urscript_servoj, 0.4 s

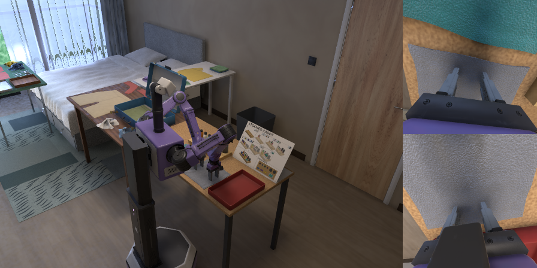R joints 119 13 34 116 -65 -43 -6, 391 -96 838, 0 0 -100, 99 15 0, 50. L joints 118 8 38 117 -67 -43 19, 368 62 838, 0 0 -100, 99 15 0, 49. Torso joints 776. Base. Camera -607 -1501 2207, 46 73 -51, 85 -53 1
servoj([2.0781, 0.2304, 0.6017, 2.0206, -1.1343, -0.7558, -0.1123]) # right
rq_move(119) # right
servoj([2.0654, 0.1456, 0.6629, 2.0405, -1.1714, -0.7563, 0.3283]) # left
rq_move(121) # left
set_torso([0.776])
set_base([0.000, 0.000, 0.0000])

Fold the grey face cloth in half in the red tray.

servoj([2.0638, 0.2229, 0.5957, 2.0092, -1.1440, -0.7462, -0.1122]) # right
servoj([2.0535, 0.1383, 0.6566, 2.0303, -1.1806, -0.7480, 0.3292]) # left
set_base([0.000, 0.000, -0.0005])
